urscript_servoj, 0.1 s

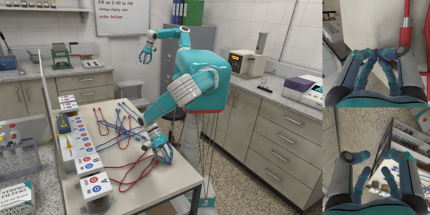R joints 74 120 -63 131 106 -72 -57, 329 -445 244, 29 0 -96, 1 100 0, 34, tips 0 -24 124, 24 0 123, 0 24 123, -24 0 123. L joints 84 79 -120 121 -94 86 56, 237 470 19, -45 46 -76, 88 11 -46, 5, tips 0 13 119, 5 0 120, 0 -5 122, -15 0 121. Torso joints 505. Base. Camera 366 1202 649, -10 -89 -44, -99 10 4
servoj([1.2899, 2.0895, -1.0968, 2.2916, 1.8451, -1.2645, -1.0003]) # right
rq_move(187) # right
set_thumb([0.000, -0.024, 0.124]) # right
set_index([0.024, 0.000, 0.123]) # right
set_middle([0.000, 0.024, 0.123]) # right
set_ring([-0.024, 0.000, 0.123]) # right
servoj([1.4690, 1.3759, -2.0976, 2.1188, -1.6408, 1.4964, 0.9809]) # left
rq_move(246) # left
set_thumb([0.000, 0.013, 0.119]) # left
set_index([0.005, 0.000, 0.120]) # left
set_middle([0.000, -0.005, 0.122]) # left
set_ring([-0.015, 0.000, 0.121]) # left
set_torso([0.505])
set_base([0.000, 0.000, 0.0000])

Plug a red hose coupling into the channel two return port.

servoj([1.2919, 2.0828, -1.0918, 2.2907, 1.8443, -1.2717, -0.9934]) # right
rq_move(186) # right
set_index([0.024, 0.000, 0.124]) # right
set_ring([-0.024, 0.000, 0.124]) # right
servoj([1.4572, 1.3768, -2.1007, 2.1127, -1.6531, 1.4730, 0.9739]) # left
rq_move(255) # left
set_thumb([0.000, -0.011, 0.100]) # left
set_index([-0.032, 0.000, 0.079]) # left
set_middle([0.000, 0.035, 0.075]) # left
set_ring([0.023, 0.000, 0.083]) # left
set_base([0.000, 0.000, -0.0003])
